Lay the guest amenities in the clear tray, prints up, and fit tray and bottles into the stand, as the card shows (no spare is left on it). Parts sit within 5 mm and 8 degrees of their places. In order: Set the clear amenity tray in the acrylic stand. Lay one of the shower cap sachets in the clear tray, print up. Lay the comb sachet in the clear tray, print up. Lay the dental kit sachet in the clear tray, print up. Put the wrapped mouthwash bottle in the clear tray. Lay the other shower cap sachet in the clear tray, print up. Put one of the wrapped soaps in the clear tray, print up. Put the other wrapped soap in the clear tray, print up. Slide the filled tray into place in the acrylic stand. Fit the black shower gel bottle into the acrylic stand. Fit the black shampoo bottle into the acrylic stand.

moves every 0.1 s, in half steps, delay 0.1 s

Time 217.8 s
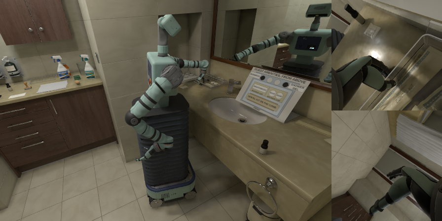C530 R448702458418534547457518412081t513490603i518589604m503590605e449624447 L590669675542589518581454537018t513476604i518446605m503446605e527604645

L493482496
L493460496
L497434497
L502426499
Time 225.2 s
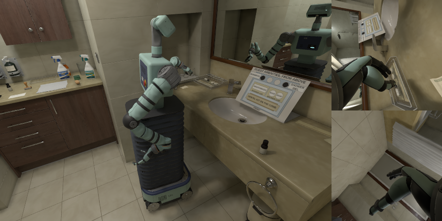C530 R443701448413534535469518407081t513490603i518589604m503590605e445624438 L546635656534577553416500555018t513476604i518446605m503446605e469645618

B460494549
B471496535
B487498517
hold
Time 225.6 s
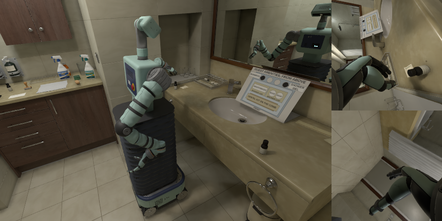C530 R437702436409535524481519404081t513490603i518589604m503590605e443624427 L511633655528576558410501543018t513476604i518446605m503446605e441645608

hold
hold
hold
hold
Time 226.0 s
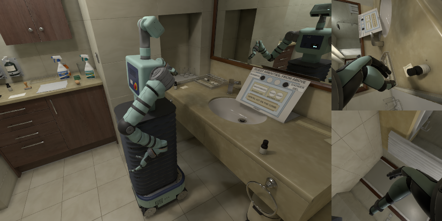C530 R440702437409534524481518403081t513490603i518589604m503590605e443624426 L514635657527577557410500543018t513476604i518446605m503446605e440645607

hold
hold
hold
hold
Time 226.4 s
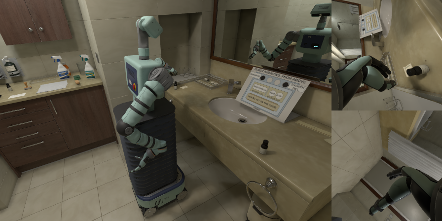C530 R439702437409534524481518403081t513490603i518589604m503590605e443624426 L513634656528577558410500543018t513476604i518446605m503446605e439645607

L502520500t499503500i500497500m500497500
L502544499t499508500i500492500m500492500
L502552499t500513500i500487500m500486500
L504546499t500511500i500489500e505516464
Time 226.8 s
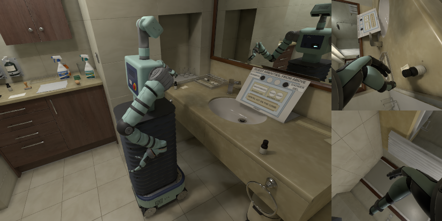C530 R439702437409534524481518403081t513490603i518589604m503590605e443624426 L514641656528577557410500543027t512480604i518441605m503441605e439646604

L504528499i500493500
hold
L500498500
Lt500501500
hold
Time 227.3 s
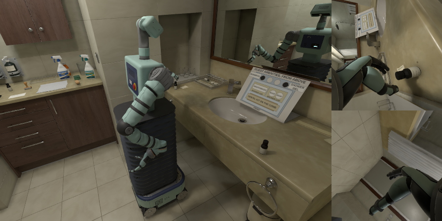C530 R439702437409534524481518403081t513490603i518589604m503590605e443624426 L514646656528577558410500543045t513489604i518432605m503431605e440649599

hold
L507486504507502496500
L517474508517504490500
L526468513525504483500
L535470517528506480500
